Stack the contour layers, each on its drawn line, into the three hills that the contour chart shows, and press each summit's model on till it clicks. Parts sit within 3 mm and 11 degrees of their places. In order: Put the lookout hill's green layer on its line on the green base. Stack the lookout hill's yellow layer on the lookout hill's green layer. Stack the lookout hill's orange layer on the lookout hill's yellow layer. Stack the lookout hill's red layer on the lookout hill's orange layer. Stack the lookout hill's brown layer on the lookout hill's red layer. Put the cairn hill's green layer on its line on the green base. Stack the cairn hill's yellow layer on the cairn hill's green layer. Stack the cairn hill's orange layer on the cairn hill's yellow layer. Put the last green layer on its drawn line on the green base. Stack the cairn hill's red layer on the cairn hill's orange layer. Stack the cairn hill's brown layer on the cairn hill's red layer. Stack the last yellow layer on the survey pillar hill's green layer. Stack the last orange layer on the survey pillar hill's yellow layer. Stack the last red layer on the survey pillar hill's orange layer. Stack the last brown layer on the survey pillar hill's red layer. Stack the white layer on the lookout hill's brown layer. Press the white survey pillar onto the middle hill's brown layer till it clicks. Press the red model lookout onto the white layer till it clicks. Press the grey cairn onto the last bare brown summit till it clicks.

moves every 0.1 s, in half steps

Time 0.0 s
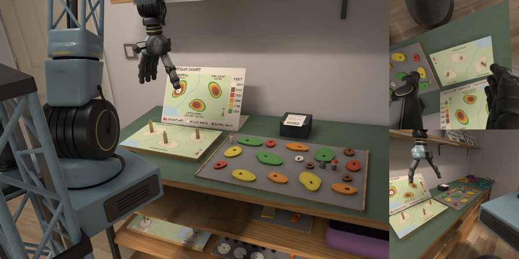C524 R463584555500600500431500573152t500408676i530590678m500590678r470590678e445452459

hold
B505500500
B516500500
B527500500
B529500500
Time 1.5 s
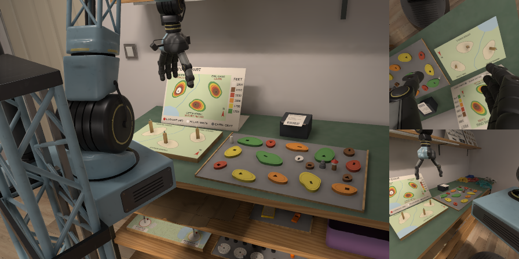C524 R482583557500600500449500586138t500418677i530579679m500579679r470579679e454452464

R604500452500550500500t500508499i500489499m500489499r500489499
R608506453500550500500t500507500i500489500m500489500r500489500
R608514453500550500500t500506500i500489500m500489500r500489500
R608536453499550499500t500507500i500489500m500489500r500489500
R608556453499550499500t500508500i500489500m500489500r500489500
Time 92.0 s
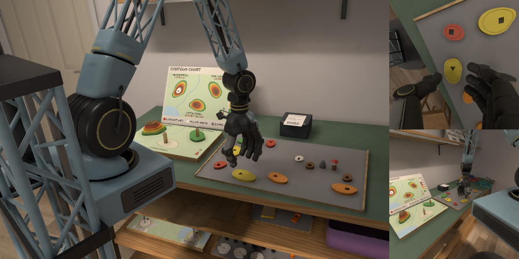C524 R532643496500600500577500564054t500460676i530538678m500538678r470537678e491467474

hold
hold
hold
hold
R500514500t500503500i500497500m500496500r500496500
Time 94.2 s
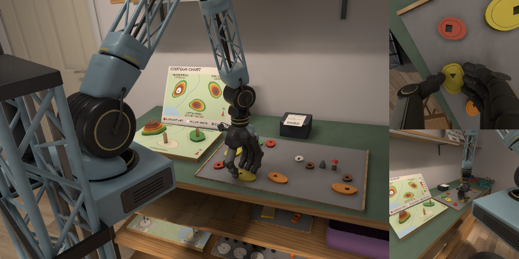C524 R532654496501600501577499564037t500468676i530528678m500529678r470528678e500475479

Rt500504500i500495500m500495500
Rt500504500i500495500m500495500r500495500
Rt500504500i500495500m500495500r500501500
Rt500499500i500495500m500495500r500501500
Ri500495500m500499500
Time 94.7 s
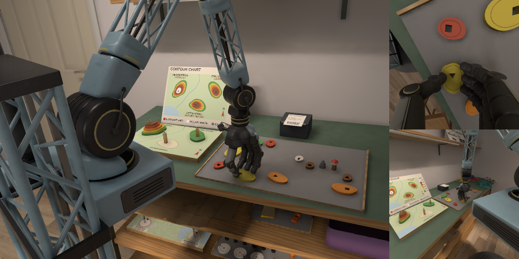C524 R532654496501600501577499564032t500471676i530520678m500526679r470527678e500475479

Ri500495500
Ri500495500
R499502499i500495500
Ri500500499
Rt500503499i500499499m500498499r500498499
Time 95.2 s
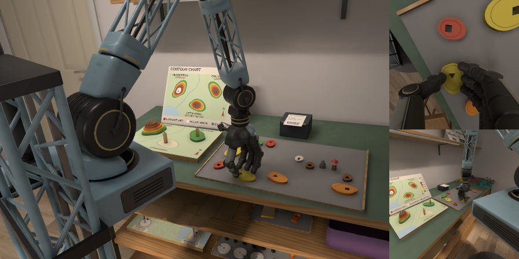C524 R532654496501600501577499564032t500470675i530517678m500526678r470526678e500475479

Rt500506499i500498499m500496499r500497499
Rt500508498i500496499m500495499r500496499
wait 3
R499484501500498500500
R497464506499494501500
R490432520500478500500
R479410538500460500500
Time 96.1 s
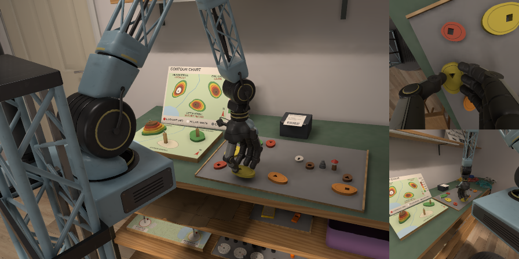C524 R531647498500600501573499568032t500471676i530517678m500526678r470526678e494470476

R469400558500440500500
R459408574497426500500
R456438584497420500500
R453468587499418501500
R456488587499418501500
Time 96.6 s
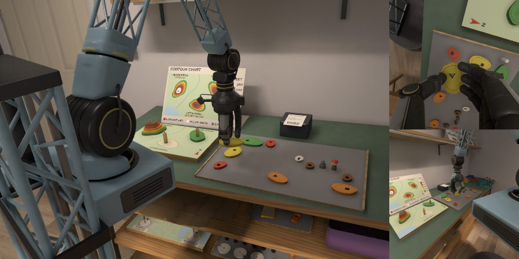C524 R521628516501600500520500598032t500471676i530517678m500526678r470526678e480461471

R456496587500418500500
R453500587500420500500
R453500587501420501500
R454500586501420501500
R454500586501420501500e506520529
